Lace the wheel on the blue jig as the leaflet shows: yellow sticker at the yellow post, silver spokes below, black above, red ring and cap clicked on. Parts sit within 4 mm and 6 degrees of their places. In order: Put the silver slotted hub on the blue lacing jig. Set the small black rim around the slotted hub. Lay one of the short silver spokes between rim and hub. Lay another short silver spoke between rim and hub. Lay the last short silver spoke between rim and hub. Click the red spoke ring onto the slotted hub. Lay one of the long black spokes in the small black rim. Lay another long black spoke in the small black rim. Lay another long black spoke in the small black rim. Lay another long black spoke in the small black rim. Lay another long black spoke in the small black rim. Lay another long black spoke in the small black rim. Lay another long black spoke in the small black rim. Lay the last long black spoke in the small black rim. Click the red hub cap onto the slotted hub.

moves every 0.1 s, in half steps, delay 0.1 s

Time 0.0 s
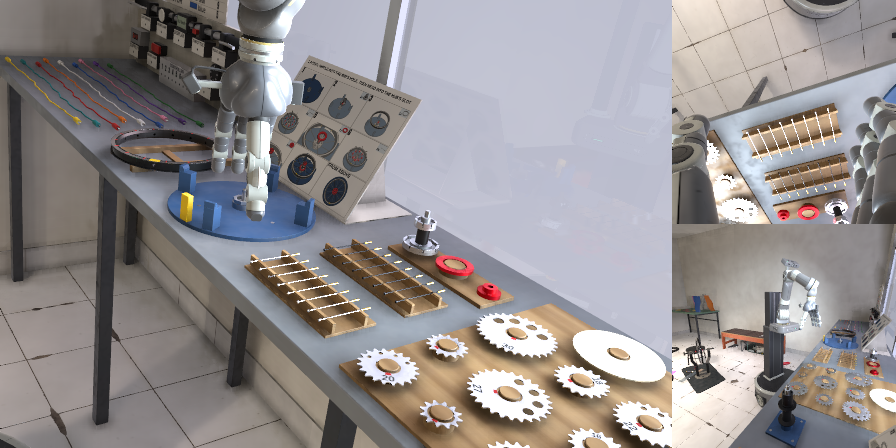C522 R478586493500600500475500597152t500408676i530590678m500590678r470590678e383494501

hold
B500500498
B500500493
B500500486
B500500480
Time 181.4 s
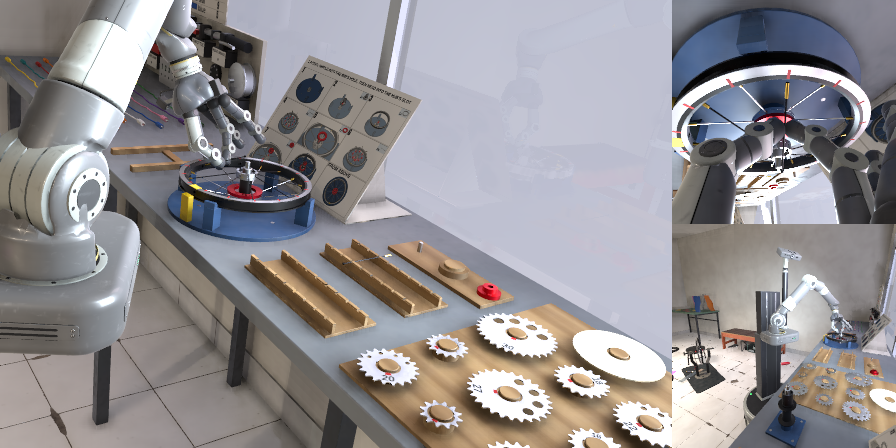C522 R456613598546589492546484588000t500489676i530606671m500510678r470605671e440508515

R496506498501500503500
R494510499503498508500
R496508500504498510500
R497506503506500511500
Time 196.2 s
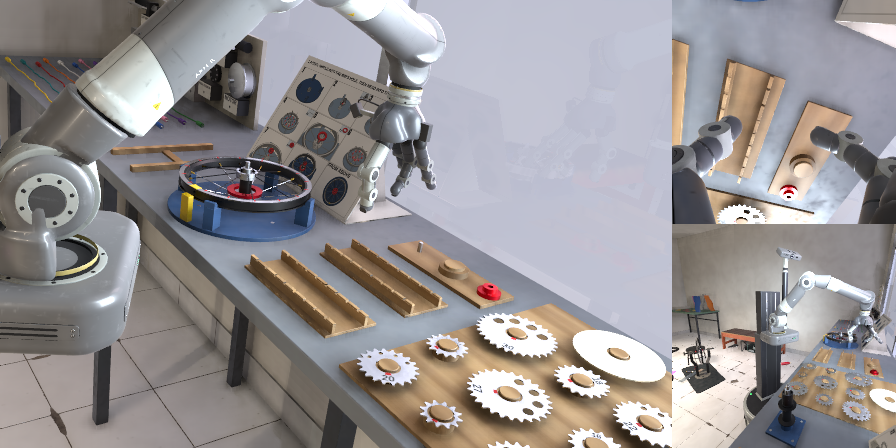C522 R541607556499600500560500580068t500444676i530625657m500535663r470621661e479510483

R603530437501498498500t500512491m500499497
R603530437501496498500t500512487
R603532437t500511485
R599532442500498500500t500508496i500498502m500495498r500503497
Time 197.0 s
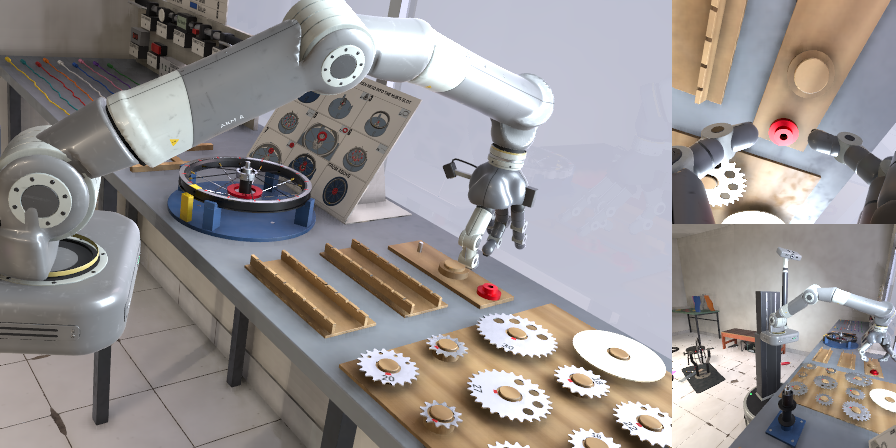C522 R583621530499600500557501582048t500463662i530625657m500534660r470620661e500532479

R527516483501498498500t500500497i500501499m500501500r500505496
R511506494i500503497r500503497
Ri500503497r500505496
Ri500505496r500505496
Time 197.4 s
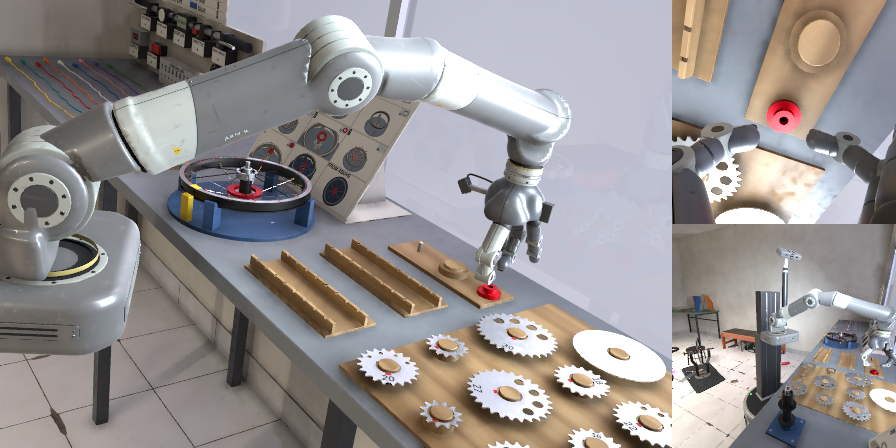C522 R588624527499600500556500583046t500464659i530619662m500533660r470620661e504538479

Ri500503497
R499508502i500507494
R499528502i500505496
R499542502
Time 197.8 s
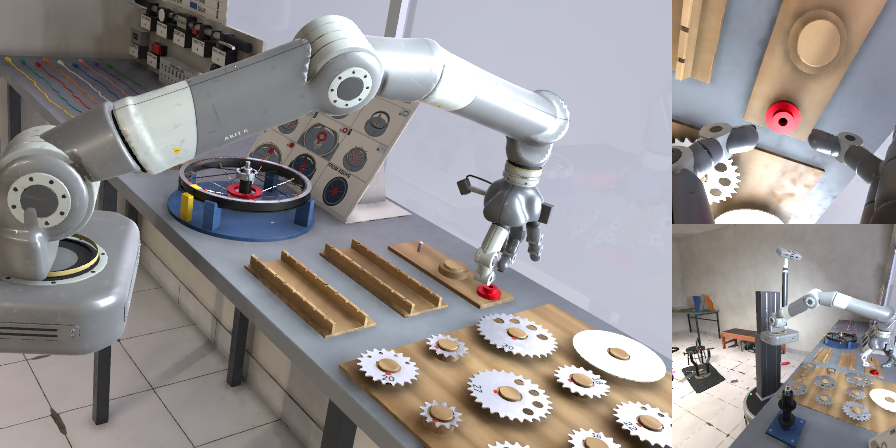C522 R588626527500600500556500583048t500463658i530621661m500534660r470625657e504538479

R499540502e508514492
R500524500i500501499
R499510497i500501499
hold
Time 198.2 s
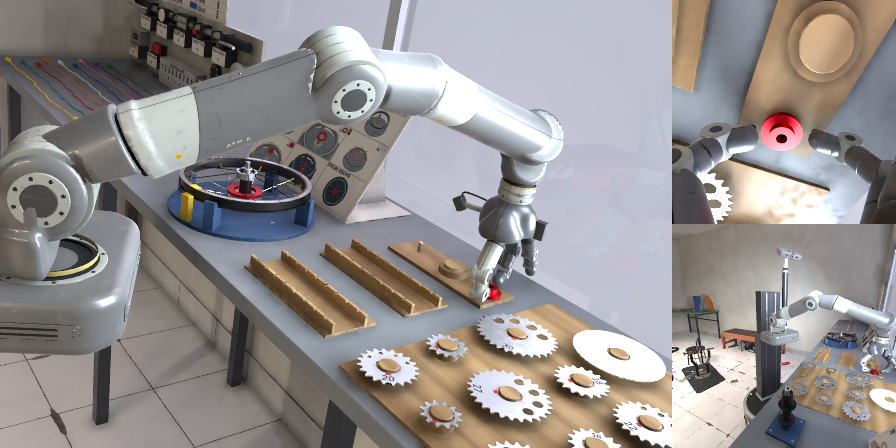C522 R588633527500600500556500583048t500463658i530624657m500534660r470625657e505541478

R500498500
hold
Rt500505499m500495500
hold
R500500500t500504500
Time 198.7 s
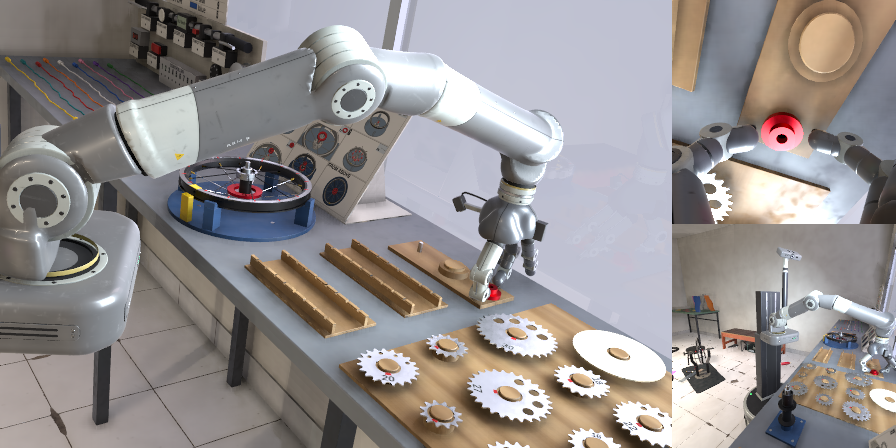C522 R588633527500600500556500583046t500464658i530625657m500533660r470625657e505541478

Rt500506500m500495500
Rm500495500
Rt500505500
Rt500499500m500499500
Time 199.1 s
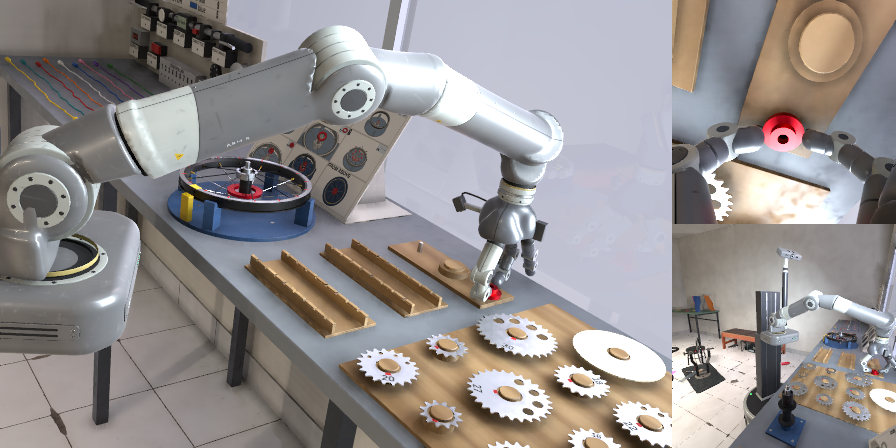C522 R588633527500600500556500583034t500470658i530625657m500527660r470625657e505541478

Rt500503498i500497503m500493497r500497503
Rt500507496i500493506m500487494r500493506
Rt500510495i500493506m500483492r500493506
Ri500492506r500492506
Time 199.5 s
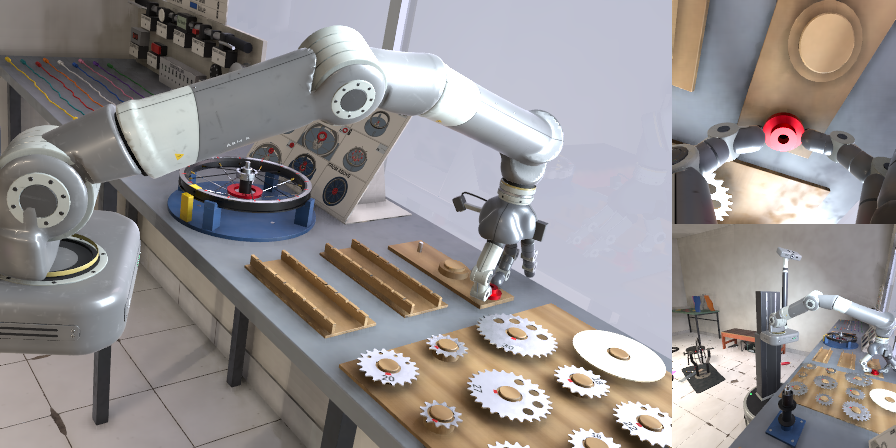C522 R588633527500600500556500583034t500470658i530621661m500527660r470621661e505541478

Rt500511495i500492506m500481492r500492506
R500492500i500492506r500492506
R500480500i500492505r500492505
R495460502i500492505r500492505
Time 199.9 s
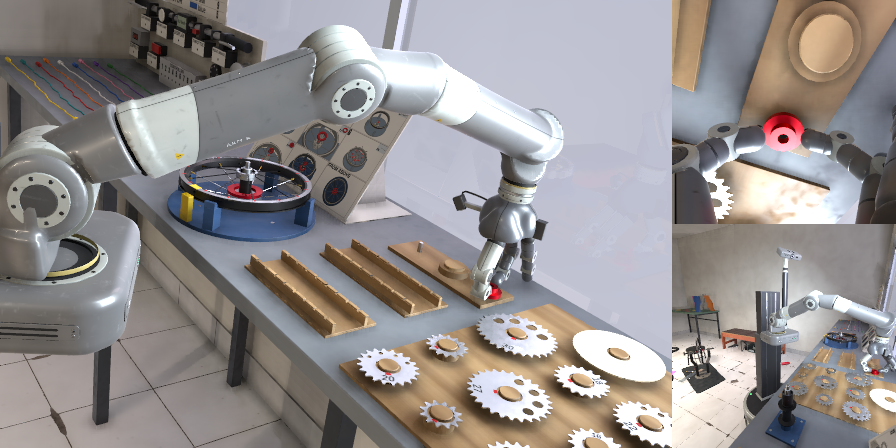C522 R588632527500600500556500583033t500470658i530611668m500527660r470611668e505541478

R487440505i500493505r500492505
R462434519i500492504r500492505
R427446539i500496502
R405458551i500500499
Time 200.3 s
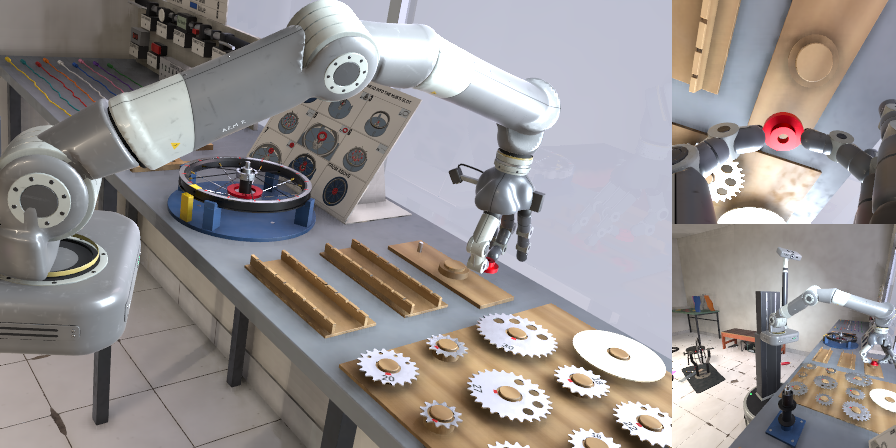C522 R582620530500600500556500583033t500470658i530601674m500526660r470602674e501533478

R397462554i500497501r500499500
R398466552
R397466554i500494503r500499500
R399466555i500495502m500482491r500497501
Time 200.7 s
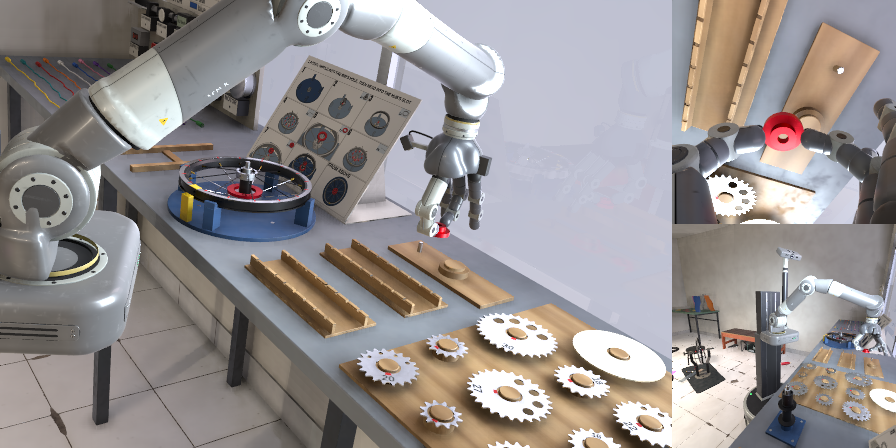C522 R559612542501600500556500583033t500470658i530598675m500526660r470599675e489518479

R399466555e455462505
R398468552r500497501
R398470552
R397476554
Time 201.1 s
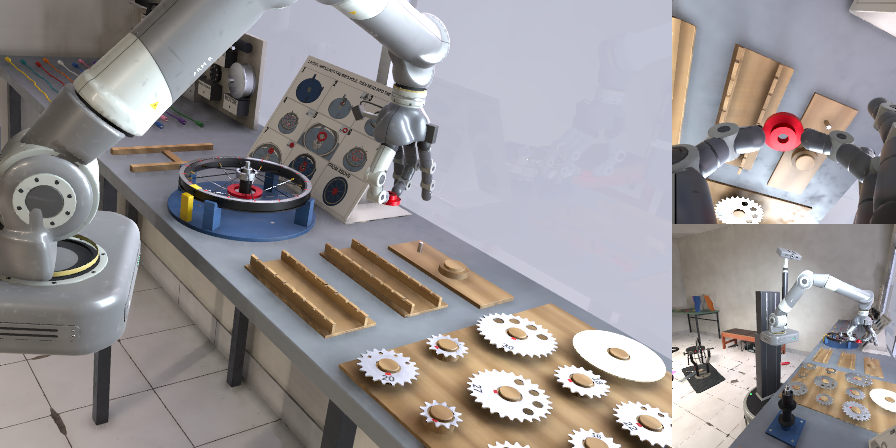C522 R537605554501600500556500583033t500470658i530594676m500526660r470596676e478508480

R394486555
R394494555
R394498555
R394500555
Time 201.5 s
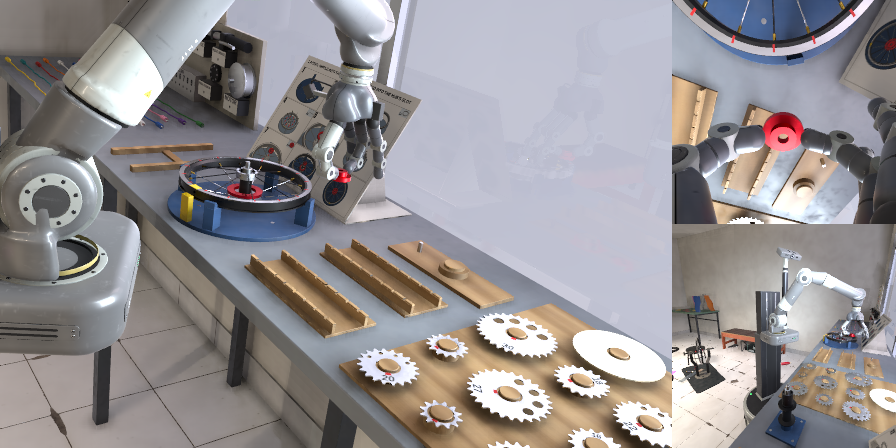C522 R513602567500600500556500583033t500470658i530594676m500526660r470595676e468503484

R394500555500498500500
R394500555
R394500555
R397502554
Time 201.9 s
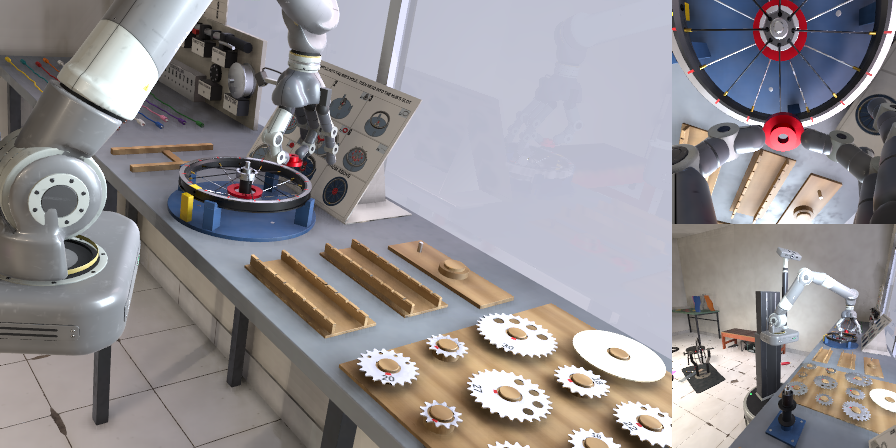C522 R490602579501600500556500583033t500470658i530594676m500526660r470595676e461501489

R405504551
R427512539
R461524520
R487524505
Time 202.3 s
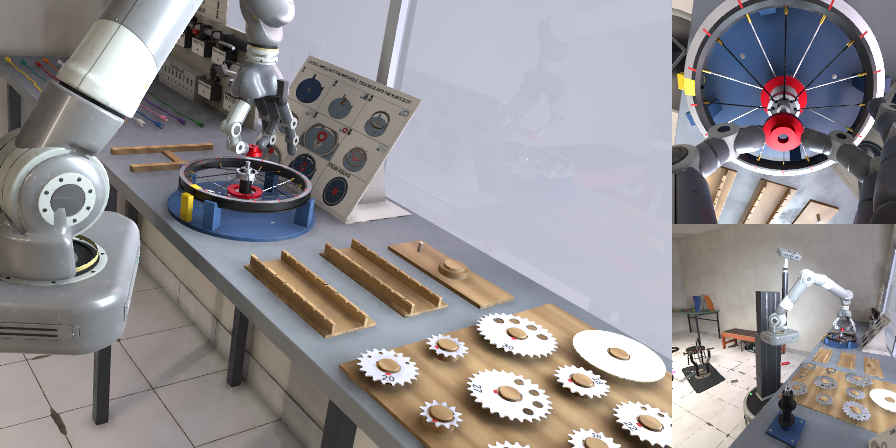C522 R471604589501600499556500583033t500470658i530594676m500526660r470595676e457502496

R498512499
hold
hold
R503508499503500503500
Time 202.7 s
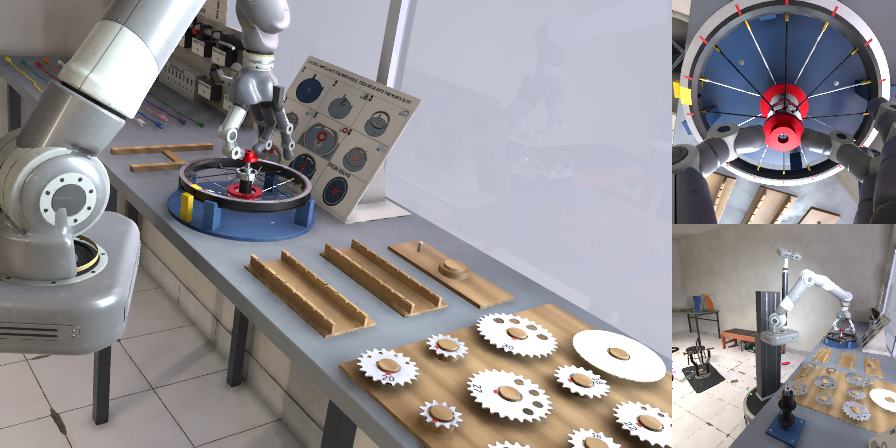C522 R471607589500600500556500583033t500470658i530594676m500526660r470595676e457503498

R503516499504500506500
R503520499
R500520500e512508503
R498518499e512508503
